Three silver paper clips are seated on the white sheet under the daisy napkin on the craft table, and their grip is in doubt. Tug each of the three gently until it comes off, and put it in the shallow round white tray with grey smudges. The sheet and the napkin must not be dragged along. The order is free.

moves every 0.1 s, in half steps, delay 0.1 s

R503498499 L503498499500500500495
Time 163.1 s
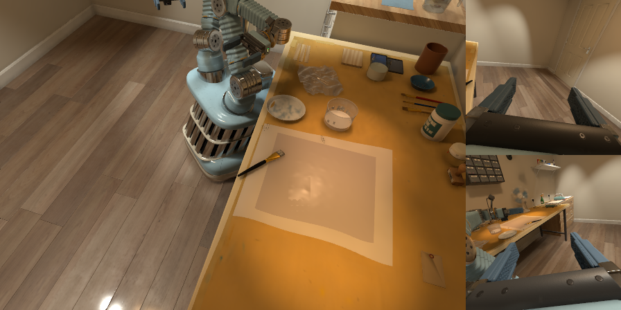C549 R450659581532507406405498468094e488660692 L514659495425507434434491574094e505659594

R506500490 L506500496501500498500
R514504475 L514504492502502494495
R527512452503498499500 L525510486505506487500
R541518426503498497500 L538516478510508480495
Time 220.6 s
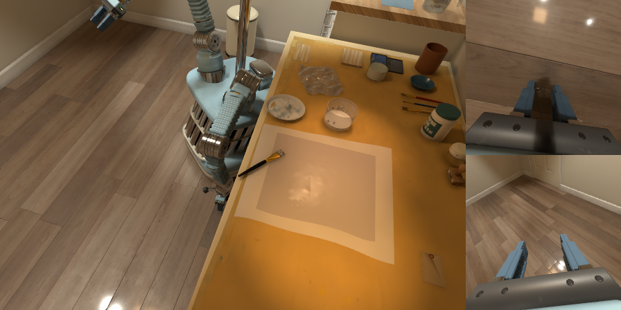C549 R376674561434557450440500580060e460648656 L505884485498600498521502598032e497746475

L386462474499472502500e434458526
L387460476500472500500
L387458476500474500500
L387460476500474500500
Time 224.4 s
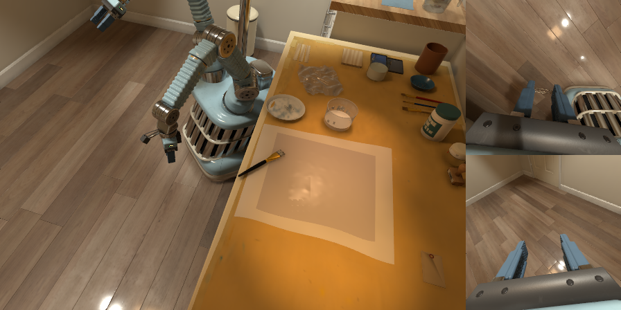C549 R376674561434557450440500580060e460648656 L457753460499600497467502595032e502657517

L511382489
L511382489
L511380489
L511382489
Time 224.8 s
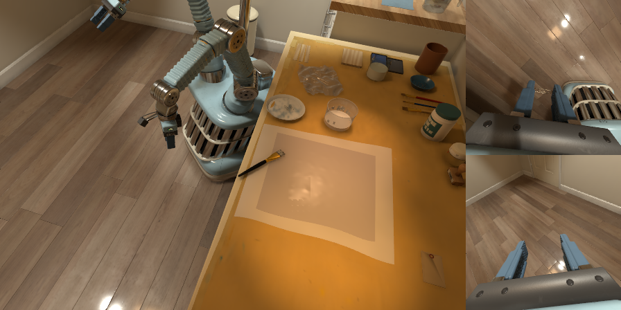C549 R376674561434557450440500580060e460648656 L459729458499600497468502595032e510653520

L508382490
L510380491
L510382491
L509394493
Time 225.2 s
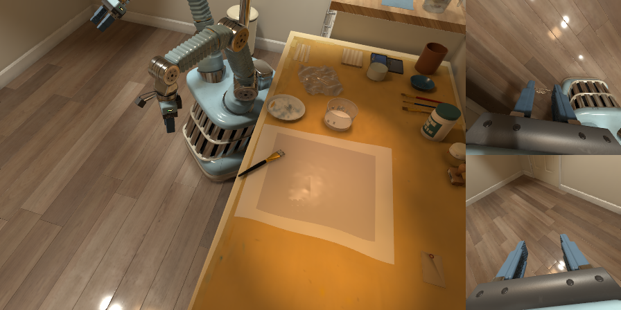C549 R376674561434557450440500580060e460648656 L461706456499600497467502594032e512652520

L507412494
L504434495
L503458497
L501478498
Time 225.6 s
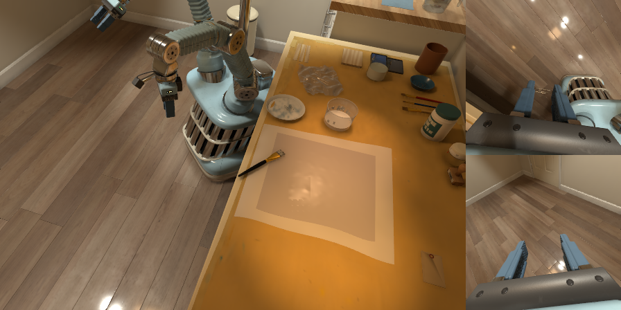C549 R376674561434557450440500580060e460648656 L462688454499600497467502595032e508655518

hold
hold
hold
L504498500
L512500496
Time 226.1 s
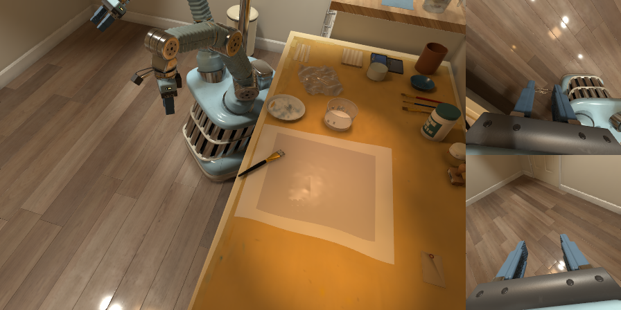C549 R376674561434557450440500580060e460648656 L462686454499600497468502595032e506656517

L527504487
L545512477500498500500
L565518469500496500500e545494489
L584522464499496502500e563492488
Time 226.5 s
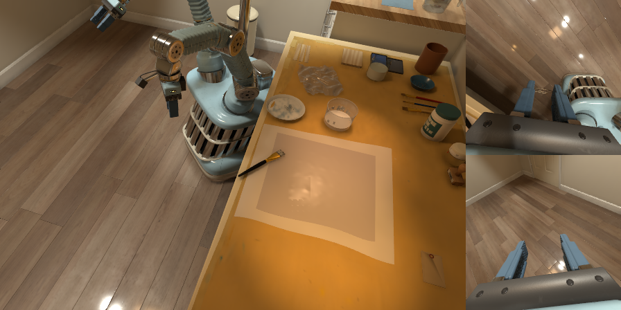C549 R376674561434557450440500580060e460648656 L467688451499600497467502594032e509655516

L607524462499496502500e575490490
L623524464500494500500e583490495
L632522473e587490501
L632518484498496499500e586492509
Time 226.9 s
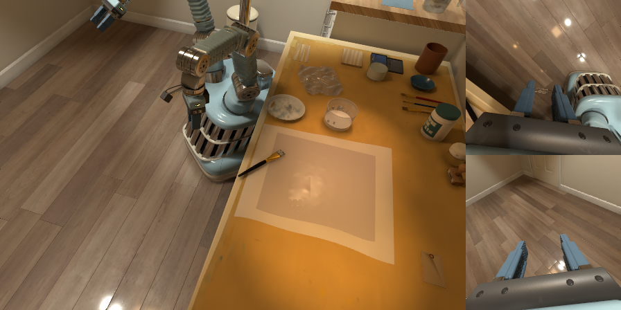C549 R376674561434557450440500580060e460648656 L487693444499600498464502593032e524653514

L627512497500496500500e578494519
L624506507500496500500
L620502516500496500500
L613500524e553492540
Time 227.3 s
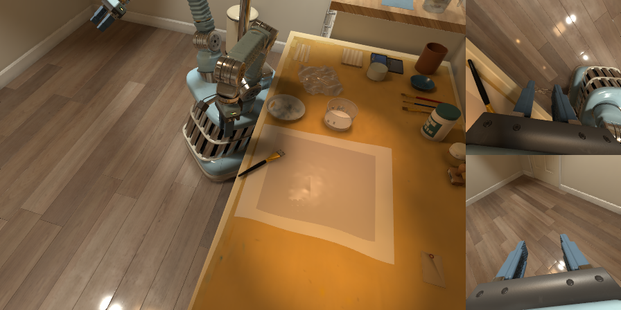C549 R376674561434557450440500580060e460648656 L513697442499600498461502592032e540651518

L607496533501496498500e542490548
L600492540e529488552
L593488548e523486558
L586486554e511486560
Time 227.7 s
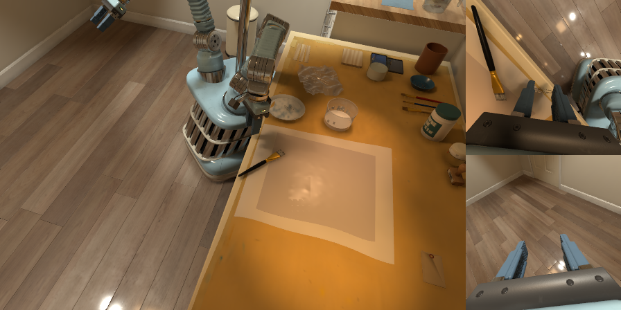C549 R376674561434557450440500580060e460648656 L535697448499600497459502591032e550649527

L580482560e502486563
L570482563e491488563
L560480566e482488559
L552480567e472488558
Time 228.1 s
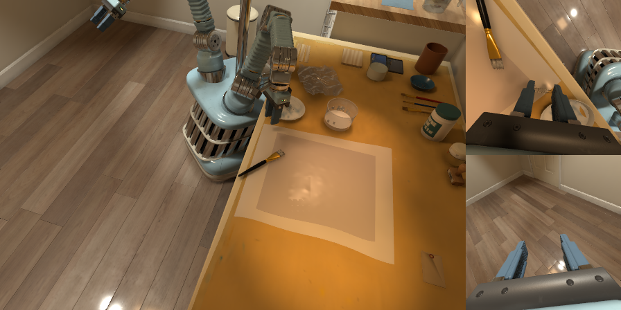C549 R376674561434557450440500580060e460648656 L552694460499600497459502591032e550646543

L541480567e465490553
L533482566e460492549
L523484562500502500500e458494544
L516486558e455494539
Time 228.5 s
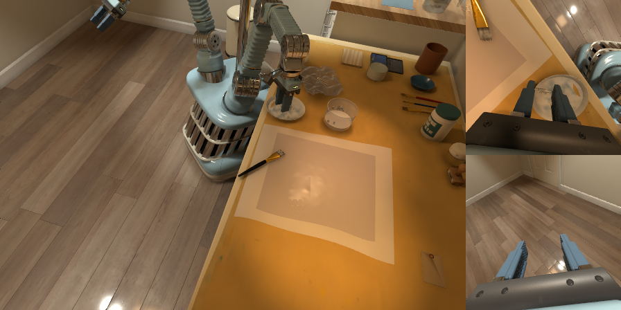C549 R376674561434557450440500580060e460648656 L559691472499600497459502591032e544645551

L510490551e456496530
L507492543e459498523
L503494537502502501500e463500518
L502494529e470500512
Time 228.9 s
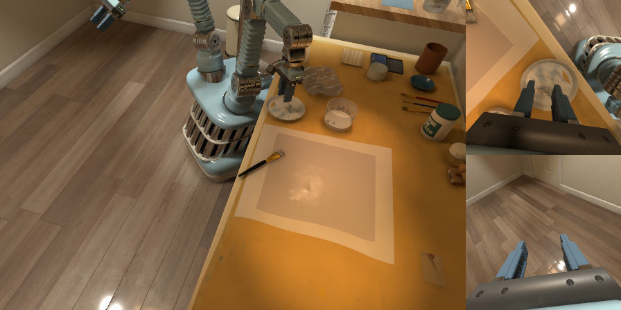C549 R376674561434557450440500580060e460648656 L562690482499600497460503592032e535644558

L500496522e477500509
L501496513500500500500e487500506
hold
hold
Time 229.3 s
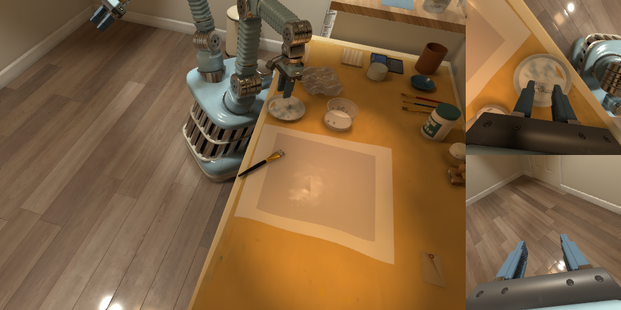C549 R376674561434557450440500580060e460648656 L562689487499600498461502592032e531644560

hold
hold
L501506503
L501518503
L501534503
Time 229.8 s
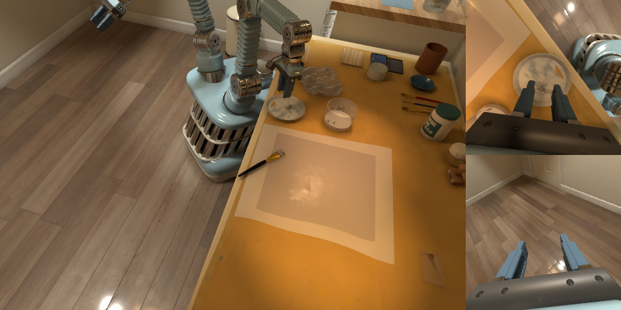C549 R376674561434557450440500580060e460648656 L562690487499600498461502592032e530644561

L500548500
L500558500
L502560501
L502550501
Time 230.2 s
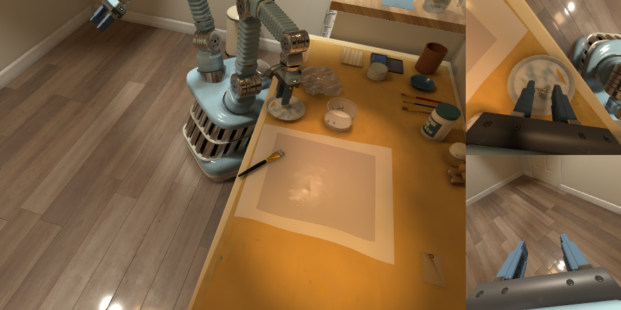C549 R376674561434557450440500580060e460648656 L562699487499600498461502592032e530644561

L501538503
L501520503
L502510501
hold
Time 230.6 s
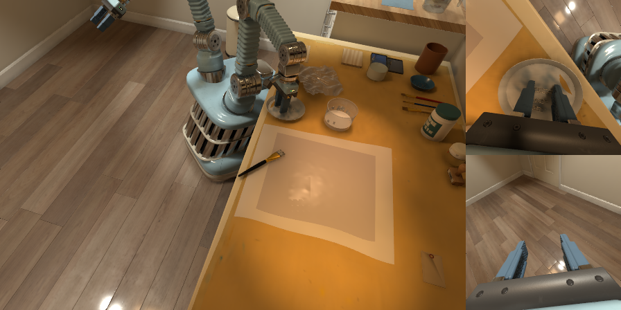C549 R376674561434557450440500580060e460648656 L562708487499600498461502592032e530644561

hold
hold
L501498503500500500510
L501498503500500500509
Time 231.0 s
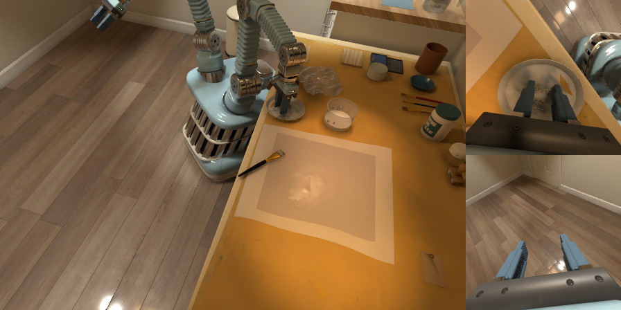C549 R376674561434557450440500580060e460648656 L562708487499600498461502592033e531644561

hold
hold
L500496500
L500492500
L499482502
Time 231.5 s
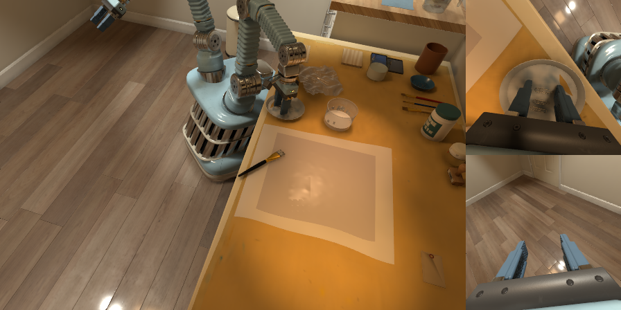C549 R376674561434557450440500580060e460648656 L562708487499600498461502592041e530644561

L497468503
L487454501499500502504
L477442500
L462436498499500504508
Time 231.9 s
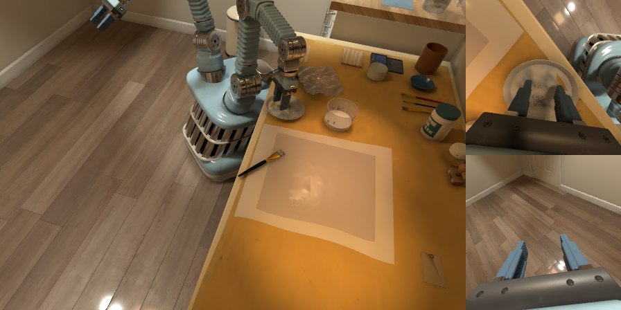C549 R376674561434557450440500580060e460648656 L560701487499600498461502592045e530644562

L446436501497500507500
L427444500496500511505
L412450501494500515500e486502514
L406456500495500518505e485504511
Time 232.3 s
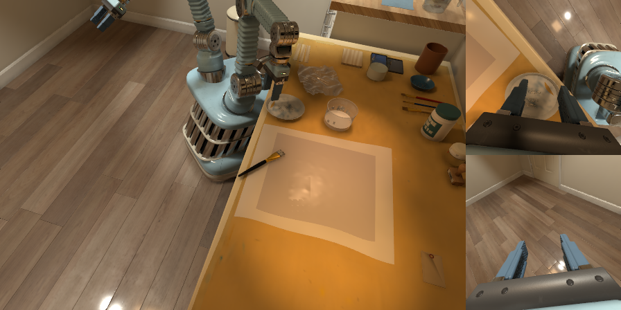C549 R376674561434557450440500580060e460648656 L548690486494600495461502592055e529644564

L401458501495500518500
L406462498495500518500
L416466500496500516500
L435472501497500514500
